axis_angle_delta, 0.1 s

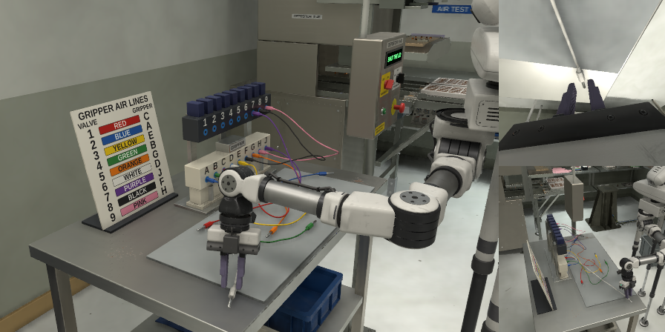R 686 369 41, -3 26 -97, -98 -18 -1, 23. Base. Camera 346 1189 652, 32 -88 -35, -94 -34 0

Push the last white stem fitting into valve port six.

position: 0.0 -0.1 -0.5; rotation: 0.94 0.34 0.00 1.0; gripper: 1.7
base: 0.0 0.0 0.0
